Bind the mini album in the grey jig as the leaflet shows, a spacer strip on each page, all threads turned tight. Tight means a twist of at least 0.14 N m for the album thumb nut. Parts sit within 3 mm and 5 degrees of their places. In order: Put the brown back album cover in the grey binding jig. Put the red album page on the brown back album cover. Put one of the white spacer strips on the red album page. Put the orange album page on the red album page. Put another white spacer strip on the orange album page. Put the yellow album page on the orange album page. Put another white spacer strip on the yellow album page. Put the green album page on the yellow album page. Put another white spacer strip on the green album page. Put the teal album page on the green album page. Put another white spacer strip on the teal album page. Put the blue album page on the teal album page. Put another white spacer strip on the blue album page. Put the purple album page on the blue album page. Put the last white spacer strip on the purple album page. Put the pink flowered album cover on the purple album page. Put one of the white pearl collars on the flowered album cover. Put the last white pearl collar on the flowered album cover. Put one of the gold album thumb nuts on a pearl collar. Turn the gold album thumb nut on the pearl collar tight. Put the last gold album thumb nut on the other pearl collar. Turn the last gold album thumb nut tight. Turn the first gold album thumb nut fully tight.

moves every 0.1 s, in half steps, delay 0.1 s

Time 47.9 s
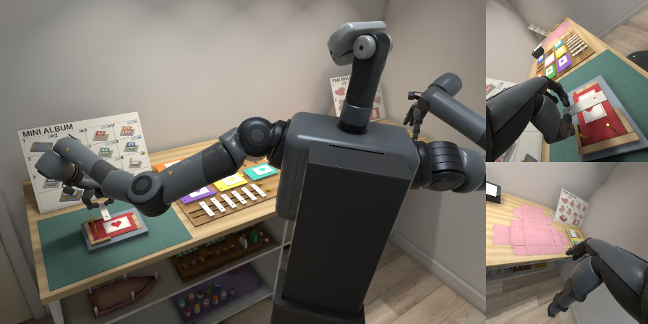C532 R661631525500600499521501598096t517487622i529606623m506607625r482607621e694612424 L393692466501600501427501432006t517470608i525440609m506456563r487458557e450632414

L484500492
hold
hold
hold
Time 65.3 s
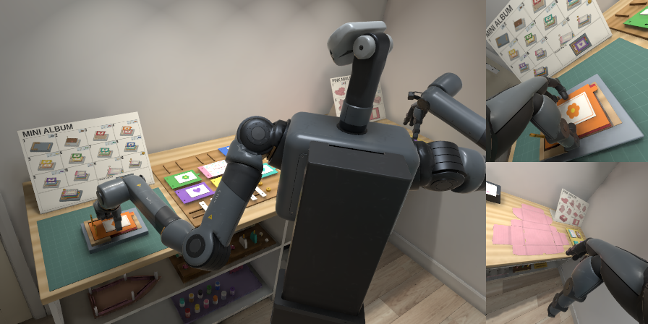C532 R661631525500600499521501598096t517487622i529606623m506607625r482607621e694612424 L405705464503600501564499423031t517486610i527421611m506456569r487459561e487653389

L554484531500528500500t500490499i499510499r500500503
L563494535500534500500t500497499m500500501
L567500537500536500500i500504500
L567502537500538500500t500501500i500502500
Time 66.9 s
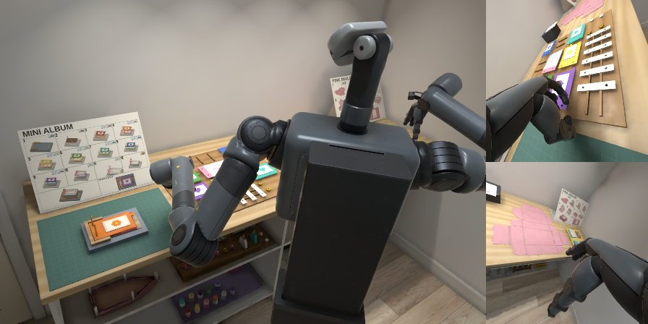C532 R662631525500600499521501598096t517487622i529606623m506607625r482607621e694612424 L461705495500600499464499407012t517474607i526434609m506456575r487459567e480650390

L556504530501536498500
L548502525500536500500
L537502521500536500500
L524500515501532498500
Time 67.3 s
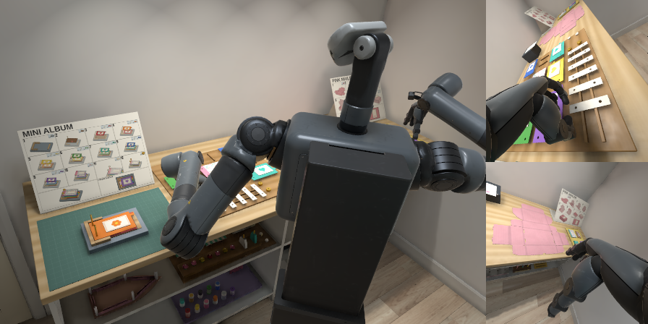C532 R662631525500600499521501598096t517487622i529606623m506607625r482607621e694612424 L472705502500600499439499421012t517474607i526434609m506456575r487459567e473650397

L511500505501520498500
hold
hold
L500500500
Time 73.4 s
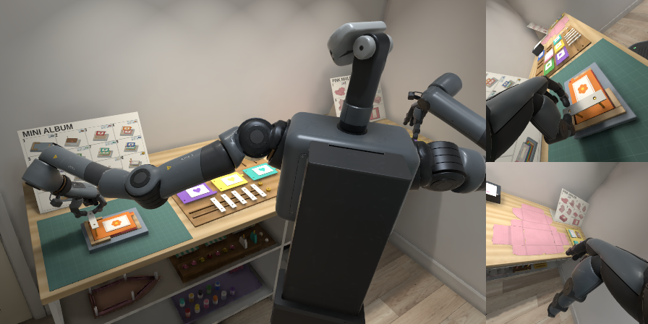C532 R661631525500600499521501598096t517487622i529606623m506607625r482607621e694612424 L386697462497600505427501432006t517470608i525440609m506455564r486457556e448632418

L500502500
L498502499
L499502497
hold
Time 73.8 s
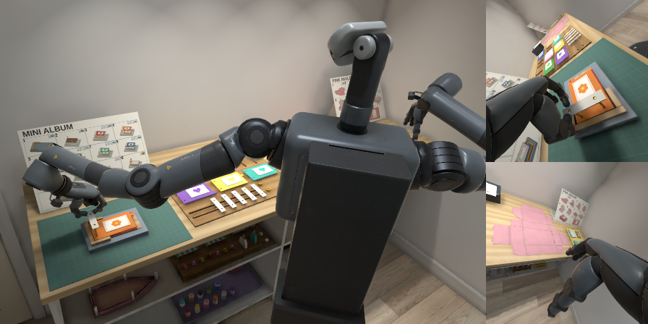C532 R662631525500600499521501598096t517487622i529606623m506607625r482607621e694612424 L386697463497600505427501432006t517470608i525440609m506455564r486457556e448632419

L503502499
L502504501
L500506500
hold
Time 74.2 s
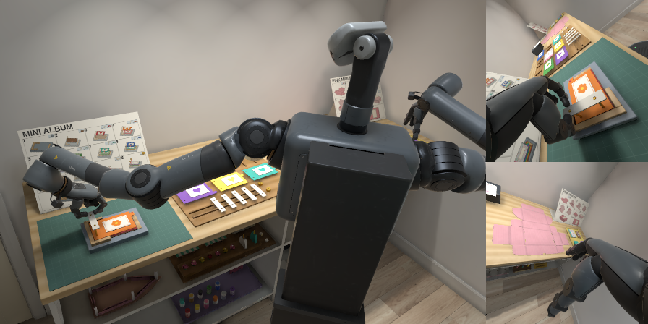C532 R662631525500600499521501598096t517487622i529606623m506607625r482607621e694612424 L386698462497600505427501432006t517470608i525440609m506455564r486457556e448632419

L500502500
hold
hold
L500508500
L500518500
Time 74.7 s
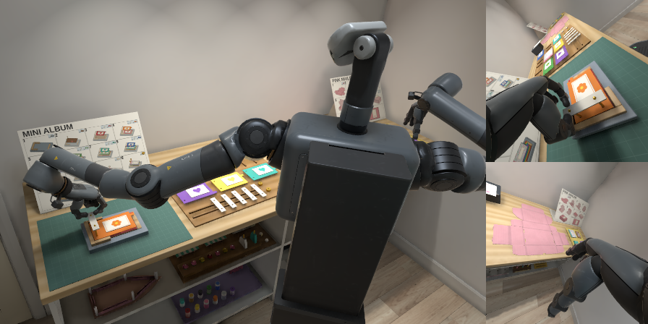C532 R662631525500600499521501598096t517487622i529606623m506607625r482607621e694612424 L386698463497600505427501432006t517470608i525440609m506455564r486457556e448632419

L500526500
L500532500
L500530500
L500524500
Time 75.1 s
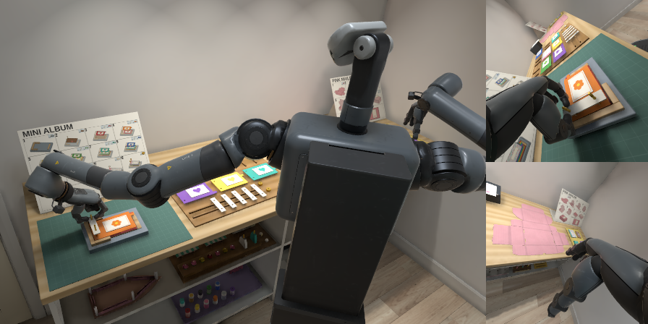C532 R661631525500600499521501598096t517487622i529606623m506607625r482607621e694612424 L386704462497600505427501432006t517470608i525440609m506455564r486457556e448634422

L498518499
L499512502t500495498i499505498
Lt500498499i500502499
L500500500t500501500i500499500
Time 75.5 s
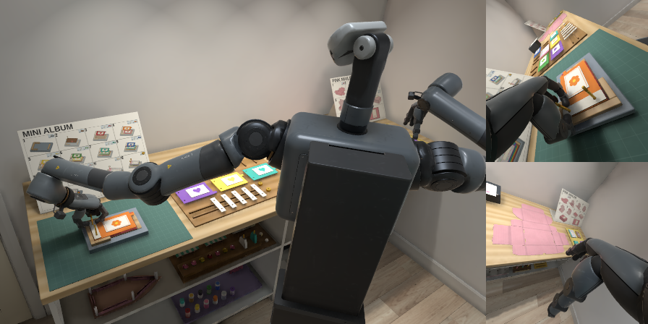C532 R662631525500600499521501598096t517487622i529606623m506607625r482607621e694612424 L386708463497600505427501432006t517470608i525440609m506455564r486457556e448635425

Lt500502500i500498500
Lt500503500i500497500
Lt500504500i500494500m500501504r500501503
Lt500502500m500501507r500502506
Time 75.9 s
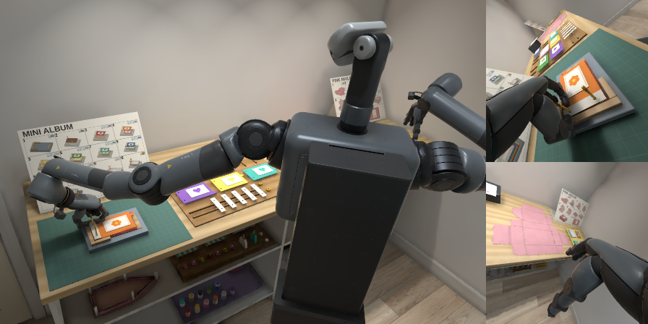C532 R662631525500600499521501598096t517487622i529606623m506607625r482607621e694612424 L386708463497600505427501432009t517472608i525438609m506455564r486457556e448635425

Lm500501507r500503507
Lm500500506r500501506
Lm500500504r500500504
Lm500500503r500500503
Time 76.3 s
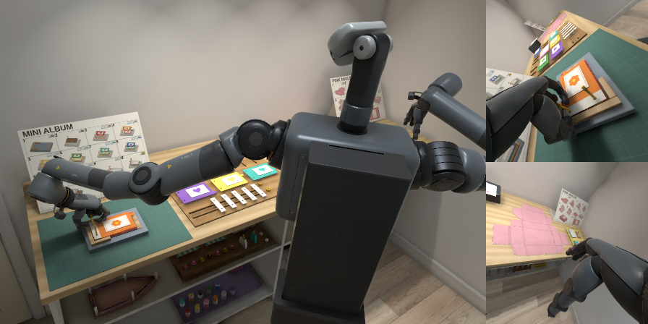C532 R662631525500600499521501598096t517487622i529606623m506607625r482607621e694612424 L386708463497600505427501432012t517474608i526434609m506456572r487460564e448635425

hold
hold
L500484500
L502464501
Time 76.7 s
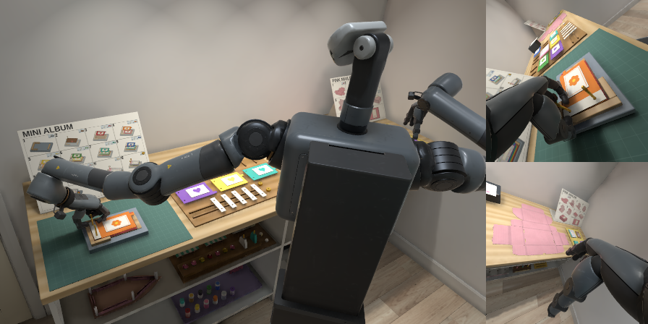C532 R661631525500600499521501598096t517487622i529606623m506607625r482607621e694612424 L386708463497600505427501432012t517474608i526434609m506456574r487460567e448635425

L506442501
L516434505t500503500i500497500e506484449
L540446523500498500500t500508500i501492500
L564468540500492500500t500511502i501487502
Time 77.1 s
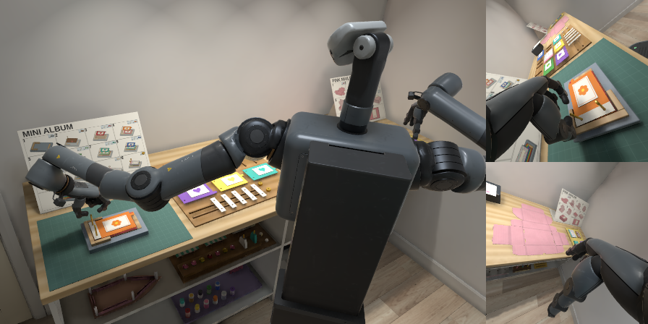C532 R661631525500600499521501598096t517487622i529606623m506607625r482607621e694612424 L388696464496600505427501431015t517475608i526432609m506456574r487460567e449633417

L579490551498482499500t500514507i501487507
L584504557498472499500i501491506
L588510560499466497500
L588510559501466498500
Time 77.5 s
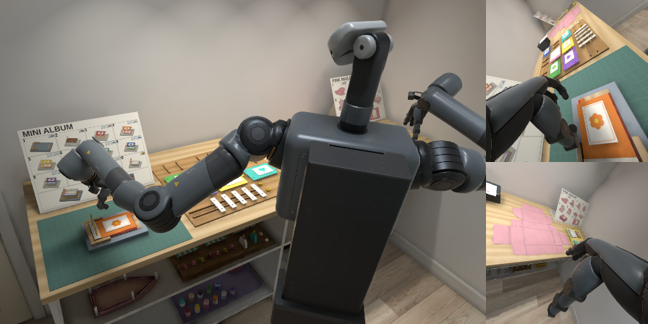C532 R662631525500600499521501598096t517487622i529606623m506607625r482607621e694612424 L406694476496600503439500421036t517490614i527417616m506456574r487460567e457637404

L585510560501466498500
L585510560499466497500
L585512560499466497500
L587512561501466498500
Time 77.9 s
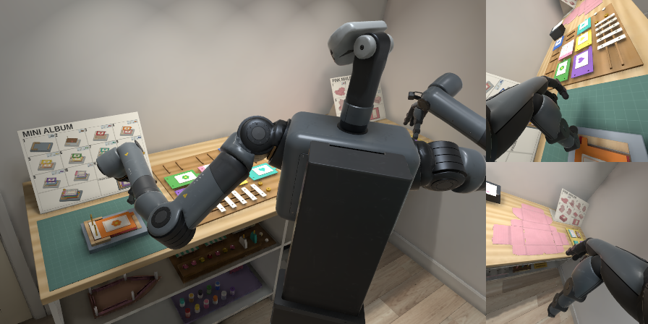C532 R662631525500600499521501598096t517487622i529606623m506607625r482607621e694612424 L424696489496600502462500408038t517491615i527417616m506456574r487460567e466643397

L586510558500466500500
L586510558500466500500
L585512560501466498500
L582512561501466498500
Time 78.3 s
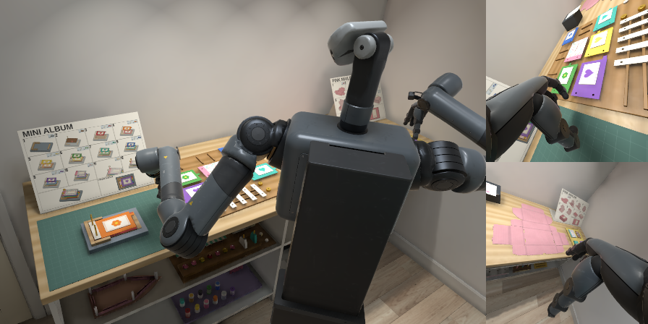C532 R662631525500600499521501598096t517487622i529606623m506607625r482607621e694612424 L443698503496600501486500401038t517491615i527417616m506456574r487460567e473650396

L583512559499464497500
L583512559498464499500
L583512559500464500500e560562554
L582510558500466500500e559554556
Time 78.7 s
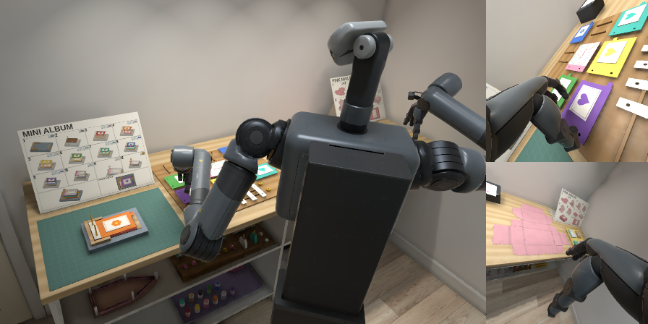C532 R661631525500600499521501598096t517487622i529606623m506607625r482607621e694612424 L465700518498600500515500401038t517491615i527417616m506456574r487460567e486665407

L583510559500466500500e538538557
L582512561500466500500e528530560
L582512561500466500500e521526565
L581510560501466498500e513520570
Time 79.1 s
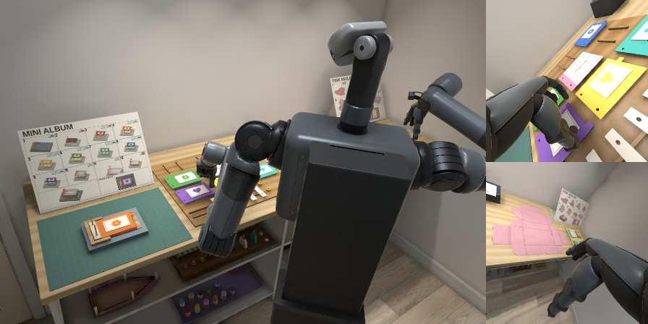C532 R662631525500600499521501598096t517487622i529606623m506607625r482607621e694612424 L481702530499600499537500407038t517491615i527417616m506456574r487460567e492671417

L571510552501466498500e513514567
L562508544501464498500e527514562
L545506533501466498500e525510554
L531504522500470500500e513506543
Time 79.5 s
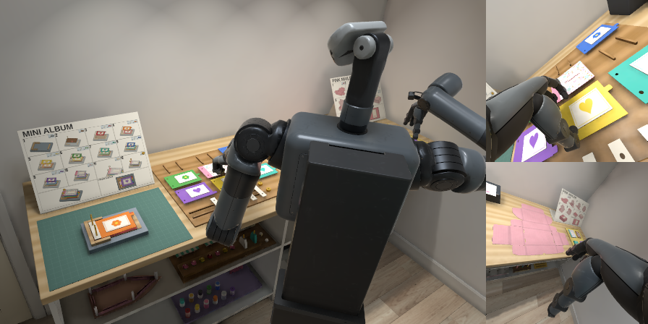C532 R662631526500600499521501598096t517487622i529606623m506607625r482607621e694612424 L496704541500600500560500420038t517491615i527417616m506456574r487460567e496675432

L514502511500480500500e503502525
hold
hold
hold
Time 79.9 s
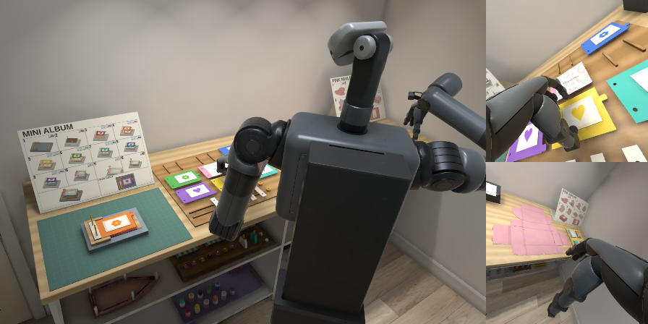C532 R662631526500600499521501598096t517487622i529606623m506607625r482607621e694612424 L499704543500600500569500428038t517491615i527417616m506456574r487460567e498676438

hold
hold
L504506498500502500500
L507516497500506500500
L507524497500506500500
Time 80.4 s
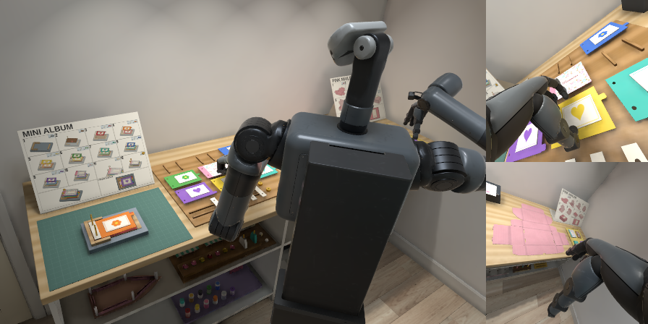C532 R662631526500600499521501598096t517487622i529606623m506607625r482607621e694612424 L500705543500600500568500427038t517491615i527417616m506456574r487460567e498675437

L504528498500504500500
L503522499
L501518498
L500518500t501495494i500505494
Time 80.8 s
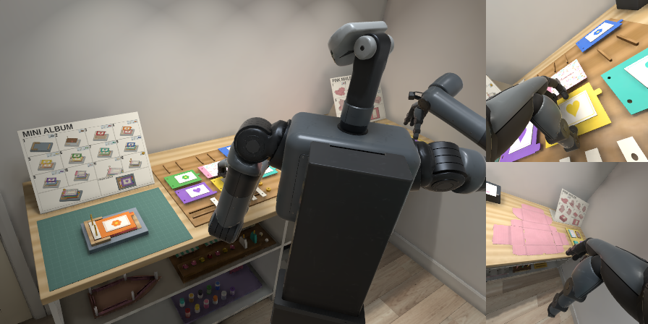C532 R662631525500600500521500598096t517487622i529606623m506607625r482607621e694612424 L500708543500600501566501425037t517490614i527417615m506456574r487460567e498675436

hold
Lt500495495i499506495
Lt500495498i500500501
Lt500498500i500502500
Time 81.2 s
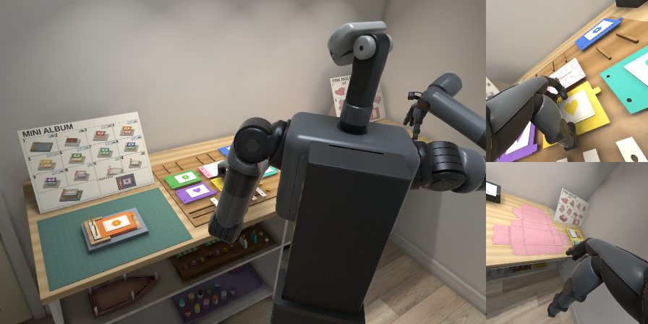C532 R661631526500600499521501598096t517487622i529606623m506607625r482607621e694612424 L500710543500600500566500425031t517486608i527421609m506456574r487460567e498675436

Lt500496500i499505499m500500499r500500498
Lm500500497r500500497
hold
Lm500500497r500500497
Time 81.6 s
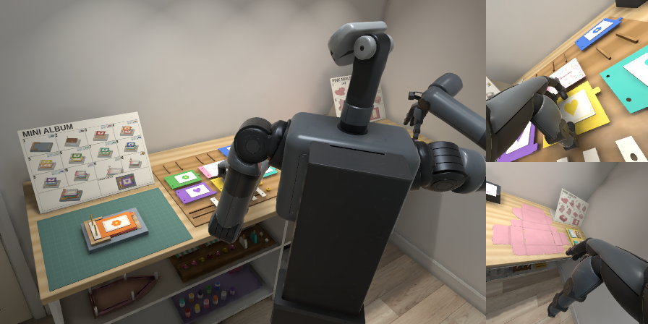C532 R662631525500600499521501598096t517487622i529606623m506607625r482607621e694612424 L501710543500600500566500425030t517485608i527421609m506456572r487460564e498675436

Lm500500497
Lm500500497r500499498
L498500499
L495488497
L487472490
